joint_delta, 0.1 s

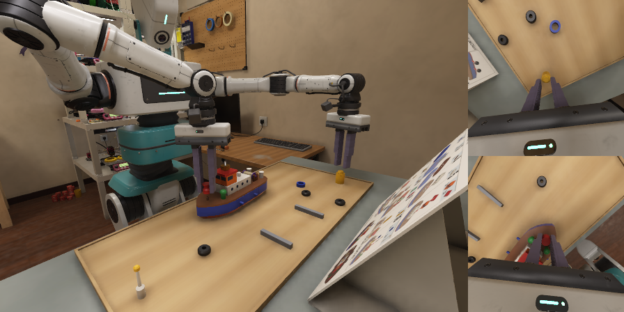R joints 116 25 -119 110 -73 68 133, 406 -93 912, 1 -1 -100, -85 -53 0, 21. L joints 91 37 -92 54 -88 89 -95, 602 345 902, 0 0 -100, -93 37 0, 25. Torso joints 340. Base. Camera 837 -449 1161, -65 70 -29, 74 67 -3

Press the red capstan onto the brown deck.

R501496492498504491497479 L501501500502500500501500 B500500500
